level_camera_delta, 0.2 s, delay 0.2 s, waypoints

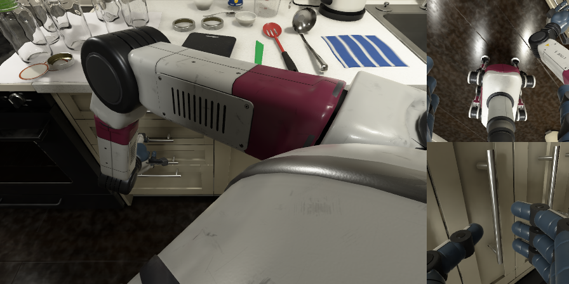R -227 601 474, 0 56 83, 0 83 -56, 30, tips 0 -25 145, 23 23 147, 0 23 147, -23 23 147. L -343 153 184, 0 100 0, 71 0 71, 126, tips 0 76 145, 23 -74 147, 0 -74 147, -23 -74 147. Camera 677, 0 77 64, 100 0 0

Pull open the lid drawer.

R497501504502499500501t500500499i500501500m500501500r500501500 L500501500500500500500
